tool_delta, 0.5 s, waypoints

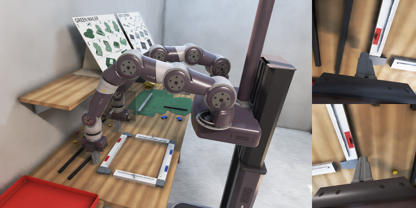R -179 639 971, 0 100 0, -97 0 25, 0. L -237 638 720, 0 100 0, 97 0 -24, 0. Base. Camera 681, 2 44 90, 100 -4 0

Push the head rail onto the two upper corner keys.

R499498518500500500500 L501502518500499501500 B500500500
